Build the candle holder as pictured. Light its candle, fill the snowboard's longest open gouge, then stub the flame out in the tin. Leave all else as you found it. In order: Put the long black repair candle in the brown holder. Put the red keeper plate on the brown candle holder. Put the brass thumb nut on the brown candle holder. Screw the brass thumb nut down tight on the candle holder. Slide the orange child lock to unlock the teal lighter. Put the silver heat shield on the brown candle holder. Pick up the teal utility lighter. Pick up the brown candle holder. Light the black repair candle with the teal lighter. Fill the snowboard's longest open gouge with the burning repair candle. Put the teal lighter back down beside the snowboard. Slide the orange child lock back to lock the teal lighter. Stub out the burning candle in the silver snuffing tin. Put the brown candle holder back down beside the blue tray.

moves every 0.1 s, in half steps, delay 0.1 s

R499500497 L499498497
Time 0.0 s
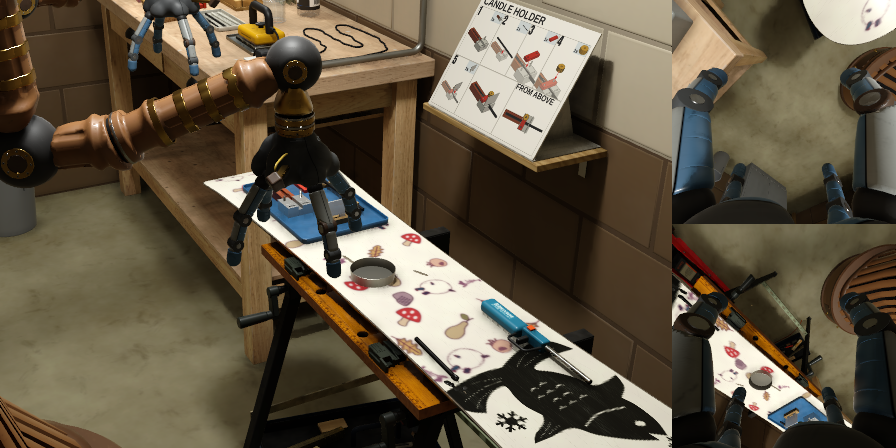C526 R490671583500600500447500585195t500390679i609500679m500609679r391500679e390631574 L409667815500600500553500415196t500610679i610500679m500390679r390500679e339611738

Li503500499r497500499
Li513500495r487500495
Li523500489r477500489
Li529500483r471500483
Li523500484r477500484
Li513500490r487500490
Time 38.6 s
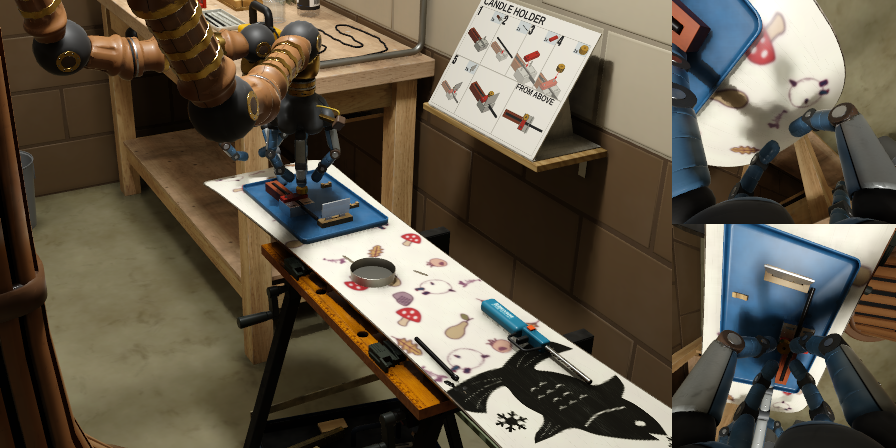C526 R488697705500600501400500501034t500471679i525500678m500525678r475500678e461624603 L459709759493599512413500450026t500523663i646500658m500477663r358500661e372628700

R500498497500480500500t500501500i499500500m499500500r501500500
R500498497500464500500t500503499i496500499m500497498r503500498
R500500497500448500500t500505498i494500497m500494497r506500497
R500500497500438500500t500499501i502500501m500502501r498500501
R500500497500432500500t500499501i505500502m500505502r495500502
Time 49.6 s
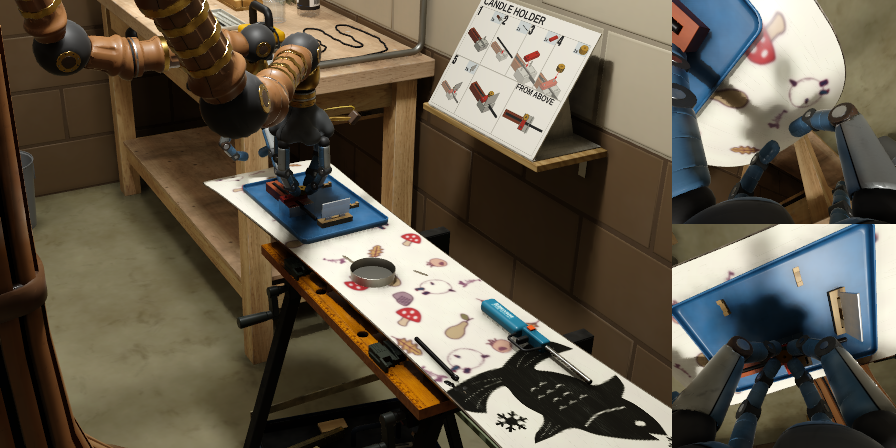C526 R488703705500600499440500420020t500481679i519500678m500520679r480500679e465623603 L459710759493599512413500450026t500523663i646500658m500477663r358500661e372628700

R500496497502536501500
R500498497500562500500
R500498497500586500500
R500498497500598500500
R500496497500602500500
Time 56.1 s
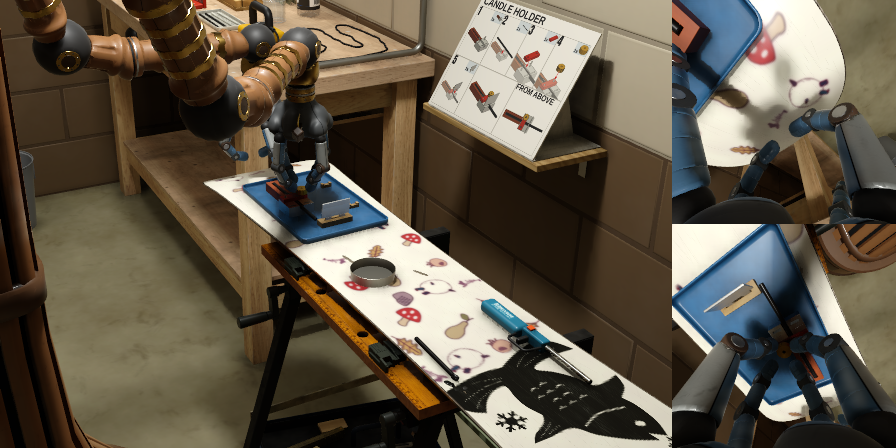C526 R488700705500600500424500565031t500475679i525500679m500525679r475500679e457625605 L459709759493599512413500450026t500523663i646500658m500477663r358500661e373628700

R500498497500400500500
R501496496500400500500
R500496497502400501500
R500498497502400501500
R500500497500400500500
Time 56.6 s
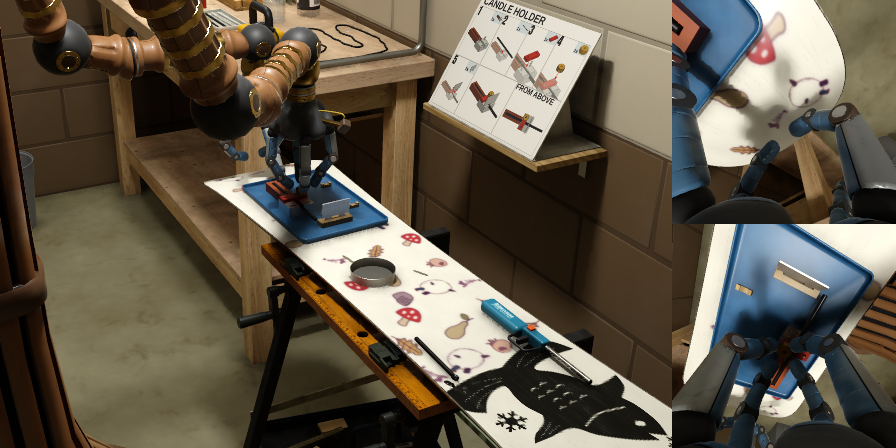C526 R488700705500600500403500475031t500475679i525500679m500525679r475500679e461624603 L459709759493599512413500450026t500523663i646500658m500477663r358500661e373628700

R501504496500406500500
R500508497500426500500
R500510497500452500500t500504500i496500500m500496500r505500500
R500508497502478501500t500505500i495500500m500495500r506500500
Rt500505500i495500500m500494500r506500500
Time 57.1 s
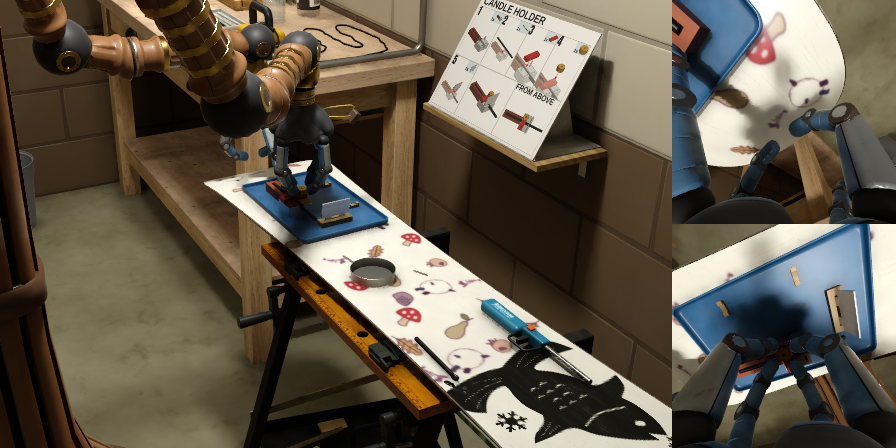C526 R488702705500600499440500420027t500477679i524500679m500524679r476500680e465623603 L459709759493599512413500450026t500523663i646500658m500477663r358500661e373628700

Rt500505500i494500500m500494500r507500500
Rt500500499i494500500m500499500r501500499
Rt500503498i496500498m500495497r506500497
Rt500506497i492500495m500491495r510500494
Rt500508497i491500494m500489495r512500494
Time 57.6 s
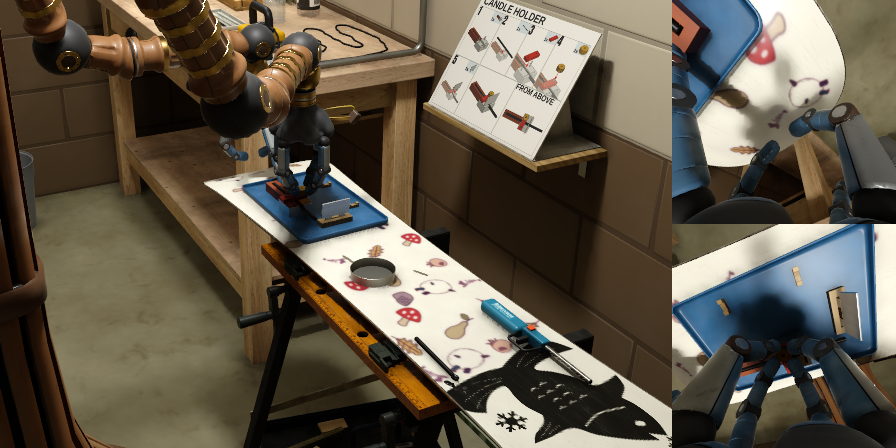C526 R488702704500600500440500420021t500480679i520500680m500520679r479500680e466623603 L459709759493599512413500450026t500523663i646500658m500477663r358500661e373628700

Rt500506497i492500495m500491495
R500498497500506500500
R500500497500522500500r510501495
R500498497500546500500
R500498497500574500500t500506497i491501495m499490495r511500494
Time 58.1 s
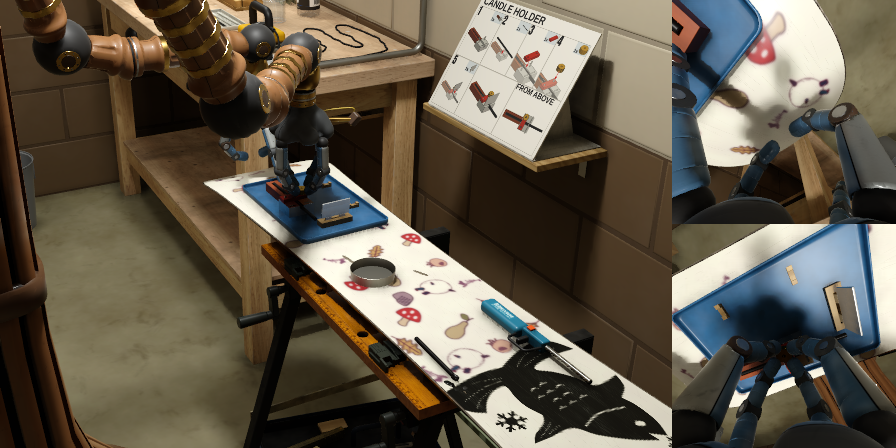C526 R488703705500600500431500428020t500481679i520499679m501520679r480501679e465623603 L459709759493599512413500450026t500523663i646500658m500477663r358500661e372628700

R500498497500592500500t500507497i489501495m498489495r512499494
R500498497500598500500t500508496i488502494m498488494r513498493
R500498497500600500500
R498500499498602499500
R498500499498602499500
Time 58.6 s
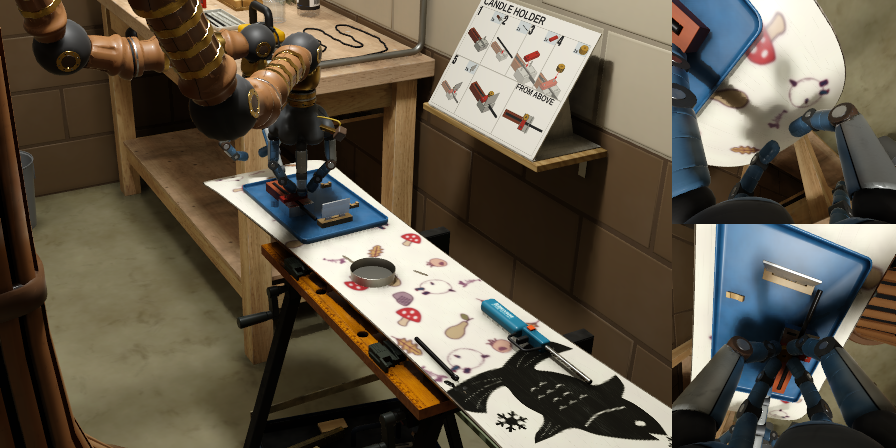C526 R488702705500600500400500508019t500481678i519500679m501520679r481501679e461624603 L459709759493599512413500450026t500523663i646500658m500477663r358500661e373628700

R498498499500600500500
R498498499500600500500
R500500497500600500500
R501500498500600500500
R501498498500602500500
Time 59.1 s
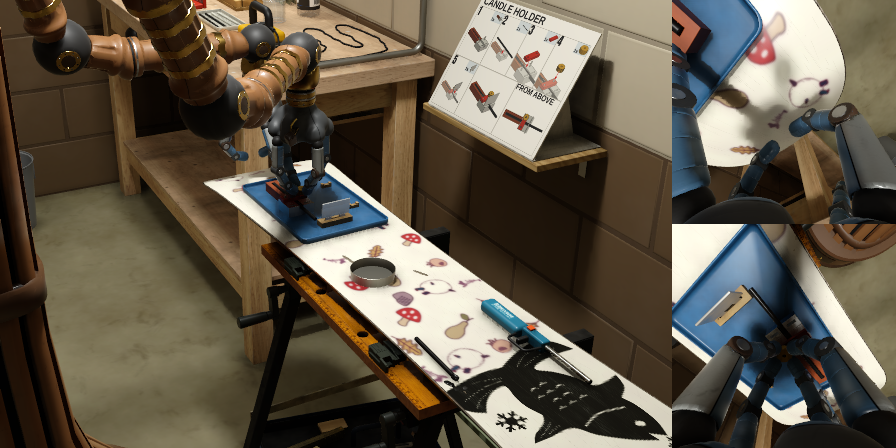C526 R488703705500600500449500586019t500481678i519500679m501520679r481501679e457624605 L459709759493599512413500450026t500523663i646500658m500477663r358500661e373628700

R501498498500602500500
R500500497501600498500m497488494r512497494
R500500497501600498500
R500500497500600500500
R500500497500600500500
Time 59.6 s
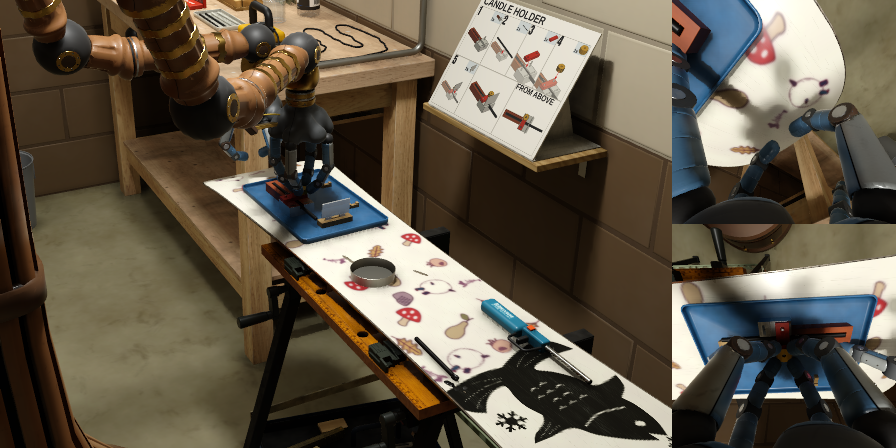C526 R488703705500600500541500591019t500481679i519500679m500520679r481500679e453625606 L459709759493599512413500450026t500523663i646500658m500477663r358500661e373628700

R501500498500602500500
R501500496500602500500
R501500496500600500500
R500500497500600500500
R500500497500600500500
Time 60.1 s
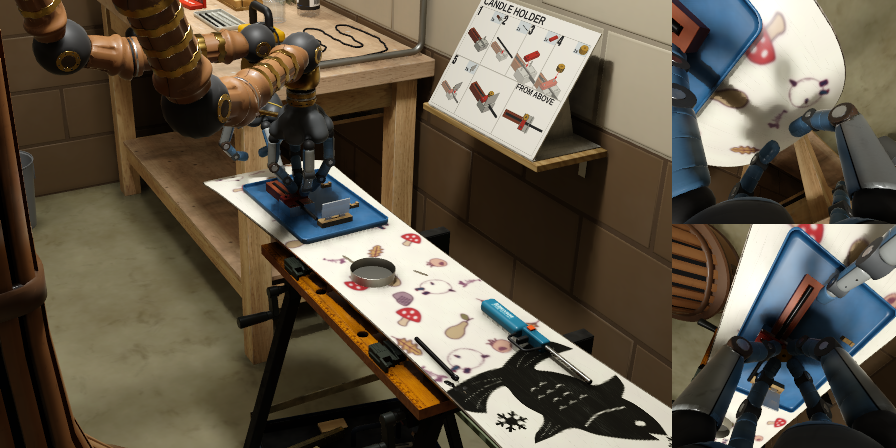C526 R488703705500600500598500518019t500481679i519500679m500519679r481500679e449625608 L459709759493599512413500450026t500523663i646500658m500477663r358500661e373628700

R501500496501600498500
R500500497501602498500
R500500497500602500500
R500500497500600500500
R498500496500600500500
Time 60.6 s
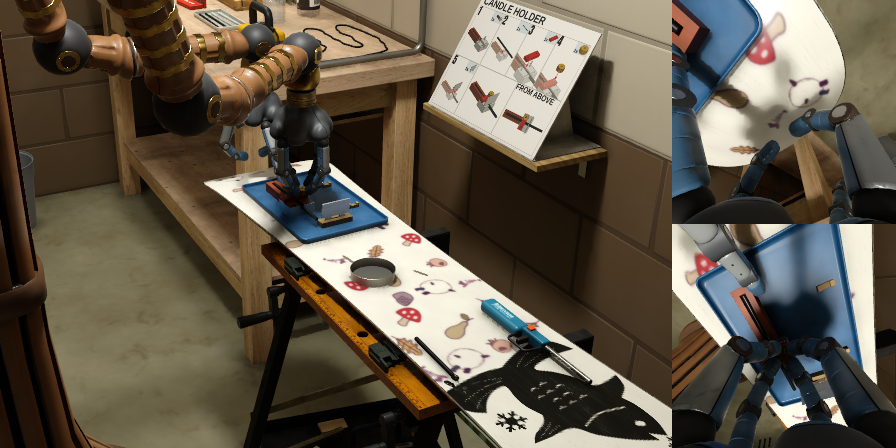C526 R488703705500600500571500430019t500481679i519500679m500519679r481499679e446625610 L459709759493599512413500450026t500523663i646500658m500477663r358500661e373628700

R498500496500600500500 Li501501499
R498500496500586500500
R500500497500564500500t500507496i489502494m498489494r512499494
R500500497500538500500t500503498i495501497m499495497r506499497
Rt500499500i501500500m501500500r501500500
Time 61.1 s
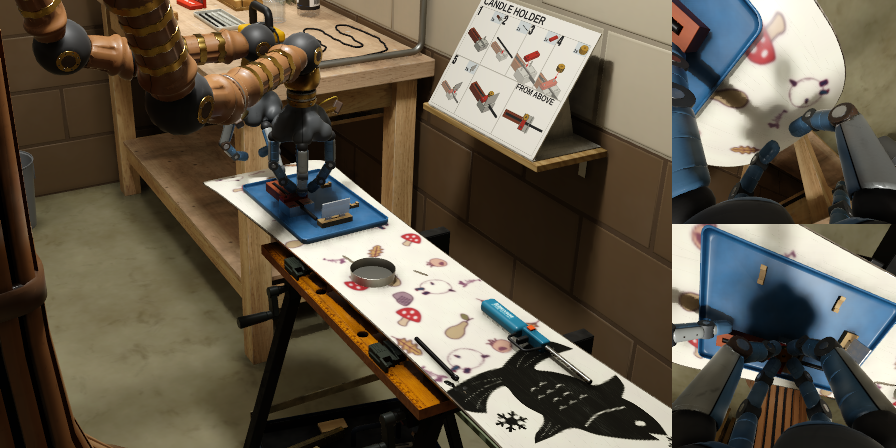C526 R488703705499600500502500400019t500481678i519500678m500519679r480499679e442624611 L459709759493599512413500450026t500523663i646500657m500477663r358500661e373628700

Rm500501500r499500500
Rt500499500i501500500m500502500r498500500 Li500500501
Rt500498500i502500500m499502500r498500500
Rt500497500i503500500m500503500r497500500
Rt500496500i504500500m500503500r497500500
